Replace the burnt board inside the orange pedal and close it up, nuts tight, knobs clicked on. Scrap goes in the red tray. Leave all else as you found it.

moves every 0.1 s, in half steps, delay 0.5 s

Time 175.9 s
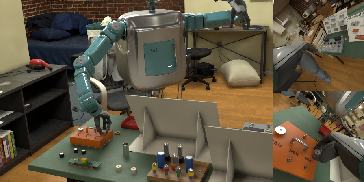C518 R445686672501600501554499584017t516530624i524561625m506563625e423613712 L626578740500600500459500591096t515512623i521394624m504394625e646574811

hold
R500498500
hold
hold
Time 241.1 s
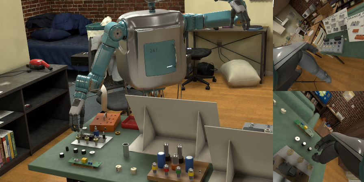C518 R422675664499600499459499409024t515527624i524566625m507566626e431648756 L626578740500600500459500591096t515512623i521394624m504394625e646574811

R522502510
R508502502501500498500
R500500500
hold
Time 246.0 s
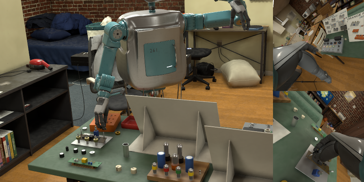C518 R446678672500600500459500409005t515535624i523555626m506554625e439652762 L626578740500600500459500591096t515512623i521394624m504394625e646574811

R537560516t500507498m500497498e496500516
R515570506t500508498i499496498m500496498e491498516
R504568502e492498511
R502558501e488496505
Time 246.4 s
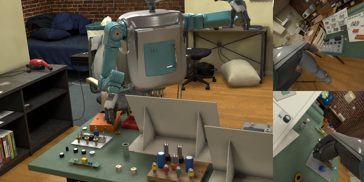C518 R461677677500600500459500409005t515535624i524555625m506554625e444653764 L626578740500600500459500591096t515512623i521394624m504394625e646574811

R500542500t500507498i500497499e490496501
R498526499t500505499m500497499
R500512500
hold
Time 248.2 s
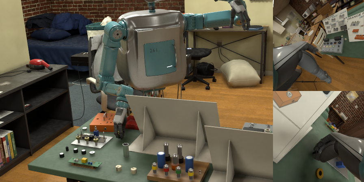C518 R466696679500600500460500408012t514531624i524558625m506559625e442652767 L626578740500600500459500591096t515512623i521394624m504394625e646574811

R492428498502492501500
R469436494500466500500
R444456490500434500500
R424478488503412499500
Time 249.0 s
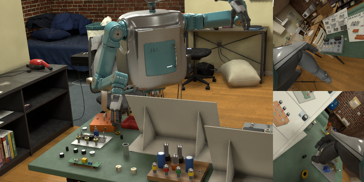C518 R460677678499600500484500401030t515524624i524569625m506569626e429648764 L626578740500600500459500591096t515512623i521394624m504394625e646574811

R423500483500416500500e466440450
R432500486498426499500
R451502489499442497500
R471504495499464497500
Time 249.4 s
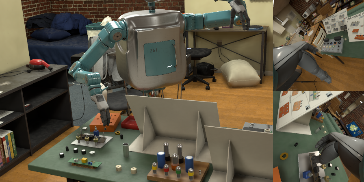C518 R443676676499600501551501414030t515524624i524569625m506570626e402626762 L626578740500600500459500591096t515512623i521394624m504394625e646574811

R486502497500484500500
hold
hold
hold
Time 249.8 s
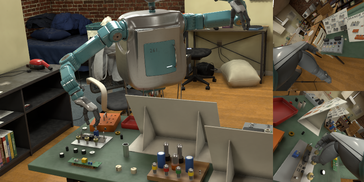C518 R429676673500600500588500453030t515524624i524569625m506570626e398617751 L626578740500600500459500591096t515512623i521394624m504394625e646574811

hold
hold
hold
R503520504
R504540509
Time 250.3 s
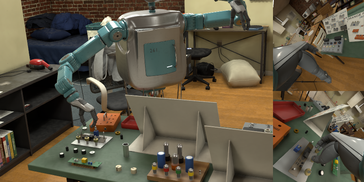C518 R427676673500600500591500459030t515524624i524569625m506570626e398617749 L626578740500600500459500591096t515512623i521394624m504394625e646574811

R505550512
R506552510
R505544507
R501534503
R500528500
R502524501
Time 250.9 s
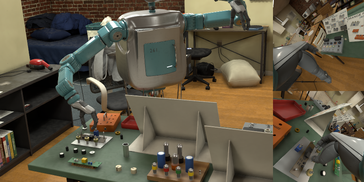C518 R428681674500600501591500459030t515524624i524569625m506570626e400620750 L626578740500600500459500591096t515512623i521394624m504394625e646574811

R502514501
R499506502
R499506502
Ri500501501
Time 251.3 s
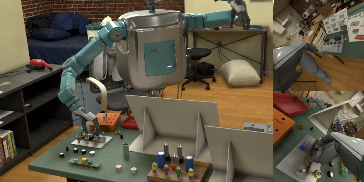C518 R429689675500600501591500459030t515524624i524569625m506570626e402623750 L626578740500600500459500591096t515512623i521394624m504394625e646574811

Rt500504500i500499501m500498500
Rt500509500i500493500m500492500
Rt500509500i500491500
Rt500504499i500497499m500499500
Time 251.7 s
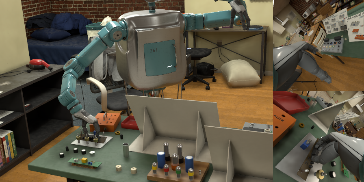C518 R429692675501600500591500459030t515524624i524569625m506569625e403624750 L626578740500600500459500591096t515512623i521394624m504394625e646574811

Rt501508497i499498499m500498498
Rt501513495i499497498m500496497
Rt501512496
R501498503i500495499m500495499
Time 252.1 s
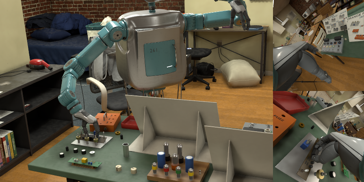C518 R429692675501600500591499459021t515529625i524566626m506564625e403624750 L626578740500600500459500591096t515512623i521394624m504394625e646574811

R501490503t501511497
R500482500t501509498i500496499
R500476500t501507498i499497499m500496498
R500472500
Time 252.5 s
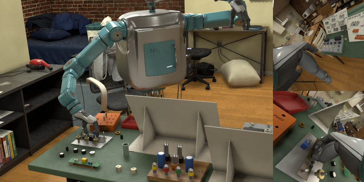C518 R429692675500600500591500459018t515531624i523564625m506564624e403624750 L626578740500600500459500591096t515512623i521394624m504394625e646574811

R500470500
R500470500t501509498
R500468500t501510497i500496499m499495498
R500462500t501511497i500495499m499494498
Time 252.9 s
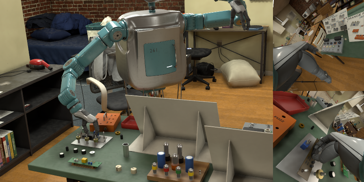C518 R429690675500600500591500459018t515531624i524564625m507564625e402623750 L626578740500600500459500591096t515512623i521394624m504394625e646574811

R500458500
R500458500t500507499i499497500m500496499e486476501
R500464500i499497499
R500480500
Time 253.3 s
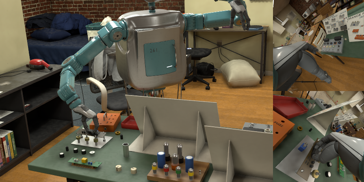C518 R429684675500600500591500459018t515531624i523564625m507564624e400620751 L626578740500600500459500591096t515512623i521394624m504394625e646574811

R500494500
hold
hold
hold
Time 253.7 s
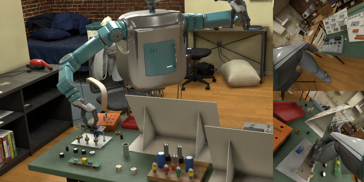C518 R429675676500600500591500459018t515531624i524564625m506564625e397615752 L626578740500600500459500591096t515512623i521394624m504394625e646574811

R516500516497500501500
R536500533496498503500
R555500550495498502500
R563498559492498502500
R568500564492498502500
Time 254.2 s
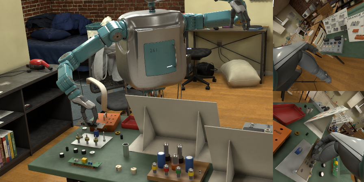C518 R429673676500600500591500459018t515531624i523564625m506564625e397615752 L626578740500600500459500591096t515512623i521394624m504394625e646574811

R570500563494498503500t500510497m500495498
R570500563495498502500t500511497i500496499m500494498
R569500562493498501500
R572504560493498501500t500512497i500494499m499493498
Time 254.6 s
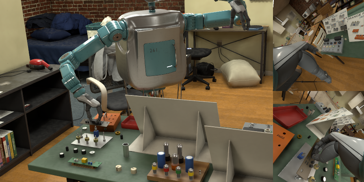C518 R437673683499600497591500460018t515531624i523564625m506564625e396617761 L626578740500600500459500591096t515512623i521394624m504394625e646574811

R576506553495498502500
R575510546495498502500
R575512538495498502500
R576516532495500502500t501510497i499496499m500494498
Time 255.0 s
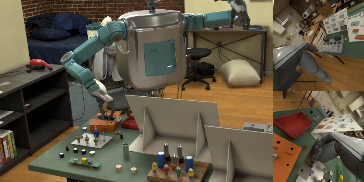C518 R450673695496600492592500461018t515531624i524564625m507564625e397619769 L626578740500600500459500591096t515512623i521394624m504394625e646574811

R579518527495500502500t501509497i499497499m500495498
R579518522496500500500t501510497i499496499m500494498e561560508
R576520519496500500500t501512496m500494497
R563516514t501510497
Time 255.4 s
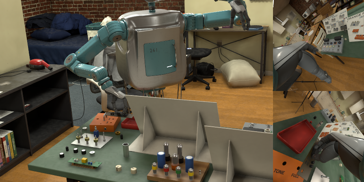C518 R468675708495599487592500462017t515531624i524563625m506563625e402626775 L626578740500600500459500591096t515512623i521394624m504394625e646574811

R544512510497498501500t501511497
R524506506t500510498m500494498
Rt500508498i500497499m500495499
hold
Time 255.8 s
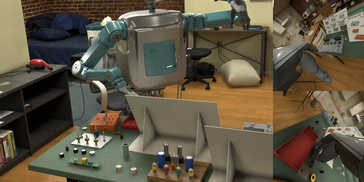C518 R485679713494598483592499462018t515531624i524564625m506563625e415638777 L626578740500600500459500591096t515512623i521394624m504394625e646574811

R500500500
hold
hold
hold
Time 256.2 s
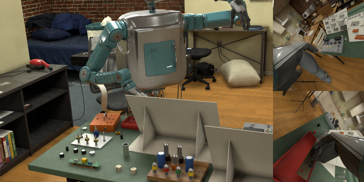C518 R493681715493598481593499462018t515531624i524564625m506563625e420642777 L626578740500600500459500591096t515512623i521394624m504394625e646574811

R500510500508500498500
R499524502515500494500
R499538502517500493500
R501544503515500492500
R501544503509500496500
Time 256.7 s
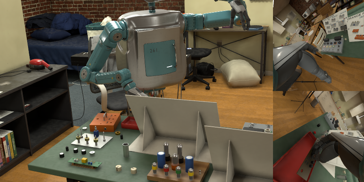C518 R493681715493598481593499462018t515531624i524564625m507564625e420642777 L626578740500600500459500591096t515512623i521394624m504394625e646574811

R502540501
R500530500
R500520500
R500510500
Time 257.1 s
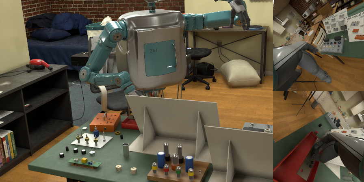C518 R493687715497600491593500462018t515531624i524564625m507563625e419642775 L626578740500600500459500591096t515512623i521394624m504394625e646574811

hold
Rt501511497i499496499m499495498
Rt501512497
Rt501510497m500496498
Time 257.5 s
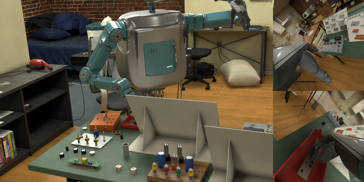C518 R493695716498600494593499462018t515531624i524564625m507563625e420642775 L626578740500600500459500591096t515512623i521394624m504394625e646574811

Rt500503499i500499500m500499500
R498504499502498501500t500499500i500501500m501500500
R498502499502500501500t500498500i500502500m500501501
Rt500498500i500502500m500503501
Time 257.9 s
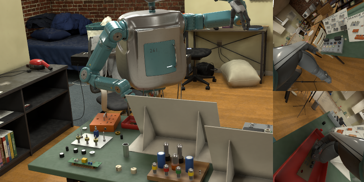C518 R494695716499600493593499462018t515530624i524563625m506563624e420642775 L626578740500600500459500591096t515512623i521394624m504394625e646574811

Rt500498500i500503500m500504501
Rt500496500i500504500m500506501
R500498500m500506501
R500490500m500506501
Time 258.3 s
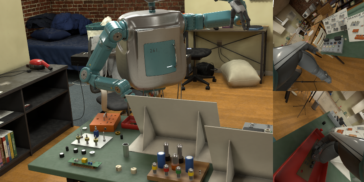C518 R493695716499600494593499463020t515529624i524564625m506563624e420642775 L626578740500600500459500591096t515512623i521394624m504394625e646574811

R500478500t500499500m500505501
R500466500m500501500
R500450500m500499500e498498499
R495442497500502500500
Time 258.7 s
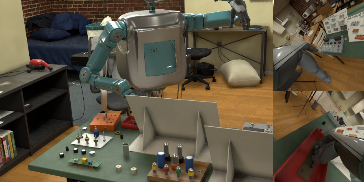C518 R493695716498600494593499462026t515526624i524568625m506565624e420642775 L626578740500600500459500591096t515512623i521394624m504394625e646574811

R467446485500506500500
R438456471503510499500
R418464458505516498500
R411468447505522498500e457464495
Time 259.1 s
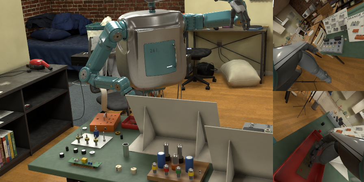C518 R493690716498600494593500462030t515524624i524569625m506570625e419642774 L626578740500600500459500591096t515512623i521394624m504394625e646574811

R410472440505526498500e471474495
R414476433505532498500
R420480420503538499500
R428484411501542498500
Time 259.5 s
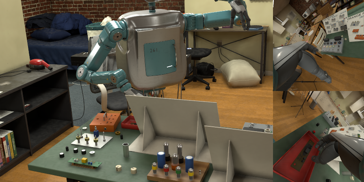C518 R484679712498600495590499457030t515524624i524569625m506569625e411636772 L626578740500600500459500591096t515512623i521394624m504394625e646574811

R437488402500544500500
R444492399500548500500
R447494396500550500500
R451496394499550502500
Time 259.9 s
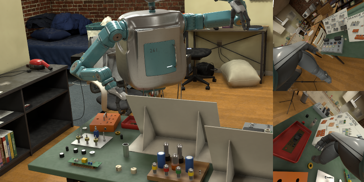C518 R465673698500600500579500439030t515524624i524569625m506569625e407632770 L626578740500600500459500591096t515512623i521394624m504394625e646574811

R452496392499550502500
R452496392499552502500
R453496395499552502500
R453496395499552502500
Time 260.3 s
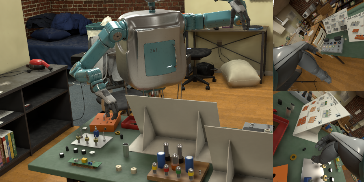C518 R452670677501600501554500416030t515524624i524569625m506569625e410634759 L626578740500600500459500591096t515512623i521394624m504394625e646574811

R452496392498550504500
R454496393498550504500
R455496398499548502500
R459496407499544502500
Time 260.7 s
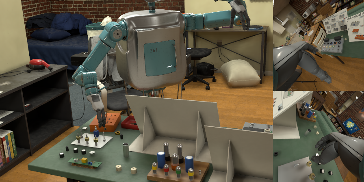C518 R441669654501600501519501402030t515524624i524569625m506569625e417635743 L626578740500600500459500591096t515512623i521394624m504394625e646574811

R468496428498534504500
R481496451498522504500
R491498475498512504500
hold
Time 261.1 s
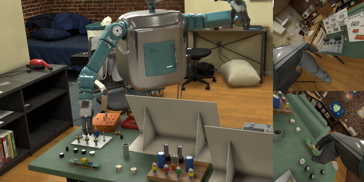C518 R432669634501600501486501401030t515524624i524569625m506569625e424632728 L626578740500600500459500591096t515512623i521394624m504394625e646574811

hold
hold
R500506500 L500506500e500510496
R500520500e507524499 L501520498e501532485
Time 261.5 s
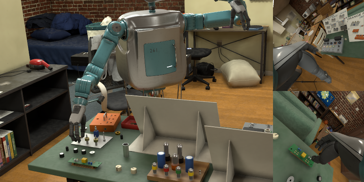C518 R425668618501600501460501408030t515524624i524569625m506569625e435623712 L626578740500600500459500591096t515512623i521394624m504394625e646574811

R500538500e510542499 L501536498e503554479
R503550499e507550499 L502548496e503562479
R501548498e505550498 L501548498e503560481
R500540500e504550497 L499540502e502554480
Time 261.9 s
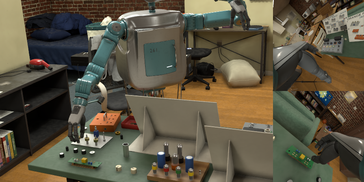C518 R425668617500600500460500409030t515524624i524569625m506569625e435623712 L626578740500600500459500591096t515512623i521394624m504394625e646575811

R500526500e501548498 L498526504e503546474
R500508500e501528498 Le501526478
hold
hold
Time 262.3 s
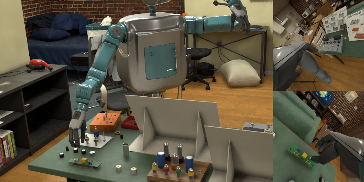C518 R425677617500600501460501408030t515524624i524569625m506569625e437633712 L626587740500600500459500591096t515512623i521394624m504394625e647587807

hold
hold
R508522498t500501500i500499500
R515540497m500499500
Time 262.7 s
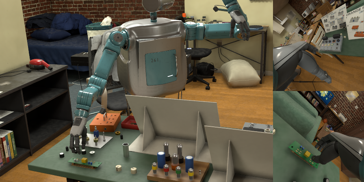C518 R425681617500600500460500408030t515524624i524569625m506569625e437640712 L626591740500600500459500591096t515512623i521394624m504394625e647594803

R515544497500498500500
R511540497
R505534498
R503528499
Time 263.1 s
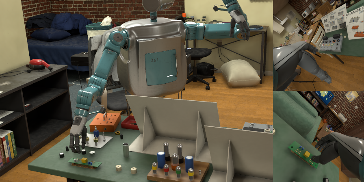C518 R425681617500600500460500409030t515524624i524569625m506569625e437640712 L626591740500600500459500591096t515512623i521394624m504394625e647594804

R500516500
hold
hold
Rt500503500i500497500m500498500
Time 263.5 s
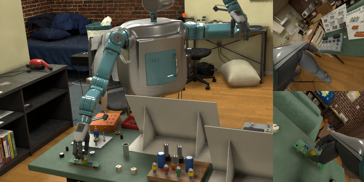C518 R428690617500600501460501408028t515525624i524568625m506568625e440641712 L626591740500600500459500591096t515512623i521394624m504394625e647594804

Rt500505500i500495500m500496500
Ri500495500m500496500
Rt500504500i500496500m500496500
Rt501510497i499495498m500496498
Rt500501500i500499500m500499500
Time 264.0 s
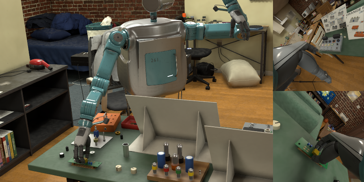C518 R428693617500600500460500408028t515525624i524568625m506568625e440641712 L626591740500600500459500591096t515512623i521394624m504394625e647594804

Rt500507498i499496499m500497499
Rt501515495i499491497m500493497
Rt502524491i498487496m499489496
R500492500t502521492i498489496m499490496
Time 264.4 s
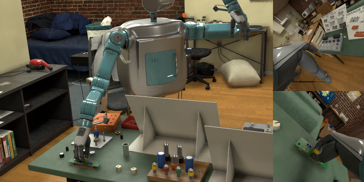C518 R428693617500600500460500408016t515532624i524562625m506563625e440641712 L626591740500600500459500591096t515512623i521394624m504394625e647594804

R500482500t502519493i498490497m499491497
R500468500t502517494i499491497m500492497
R500456500t502514495i499492497m500494497
R500456500t502512496i499493498m500495498
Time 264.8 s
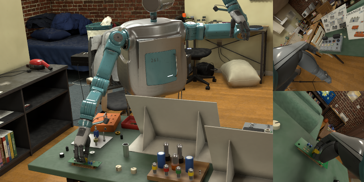C518 R428693617500600500460500408013t515534623i524561625m506562624e440641712 L626591740500600500459500591096t515512623i521394624m504394625e647594804

R500464500t501510497i499494498m500496498
R501480498t501509498i499495499
Rt501508498m500496499
hold
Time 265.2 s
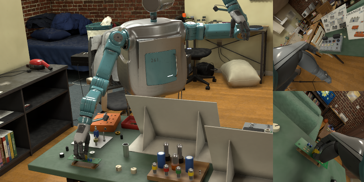C518 R428687617500600500460500408013t515534624i524561625m506562625e439640712 L626591740500600500459500591096t515512623i521394624m504394625e647594804

Rt501508498i500496499m500497499
R500498500t501506498
Rt501504499i500497499m500498499
Rt501503499i500498499m500499499
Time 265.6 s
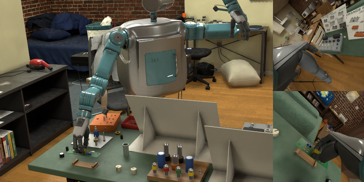C518 R428682617500600500460500408014t515533624i523561625m506562624e439640711 L626591740500600500459500591096t515512623i521394624m504394625e647594804

hold
Rt500505498 L500498500
R500488500t501508498i499496499m499497499e502490501 L499488502e497492496
R500470500t501513496i499494498m499494498e505472503 L499472502e496478495
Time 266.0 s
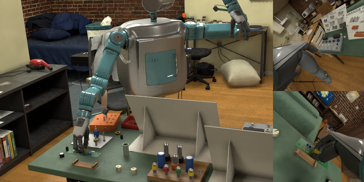C518 R428682617500600501460501408014t515532624i524561625m507562625e439640711 L626591740500600500459500591096t515512623i521394624m504394625e647594804

R500456500498500499500t502516495i498491497m499492497e506458501 L499458502e494466494
R501452503e506454501 L499452502e493460496
R499456502e506452501 L500456500e494460499
R500468500m500494498e507452499 L501466498e494464506
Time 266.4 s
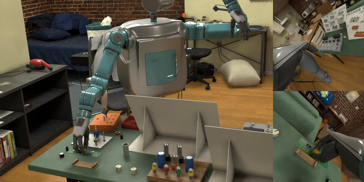C518 R428681617500600501460501408015t515532624i524562625m506562624e439639711 L626590740500600500459500591096t515512623i521394624m504394625e647593803

R501484498t501513496i499492498e507468499 L501484498e497478505
Ri499493498m500495498
Rt501512497
R500500500t501510497i499494498m500496498
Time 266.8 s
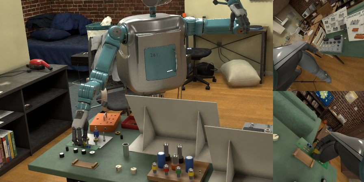C518 R428671617501600500460500408013t515533624i523561625m506561624e440629712 L626580741500600500459500591096t515512623i521394624m504394625e646585802

Rt501509498i500495499 L500498500
Rt500508498i500496499m500497499
R500500516t500507498
R501502539t500505499i499497499m500498500
